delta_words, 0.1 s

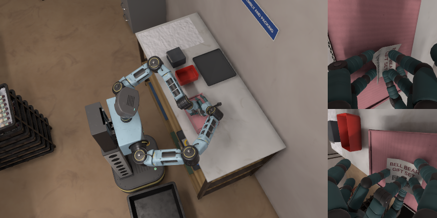R 202 1601 832, -27 71 65, 35 70 -62, 100, tips 19 -58 131, 19 58 131, -19 55 132, -19 -57 131. L 176 1633 816, 47 86 21, 78 -51 35, 19, tips 18 17 131, 19 -19 130, -19 -17 131, -19 17 131. Base. Camera 2519, -3 89 45, 100 3 0

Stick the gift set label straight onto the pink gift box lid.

R right 1 down 5 tipaway 1 open 2t500500501i500501500m500515496r500500500 L left 4 near 1 tipaway 0 open 3t500500500i500498501m500500500r500500500 B500500500
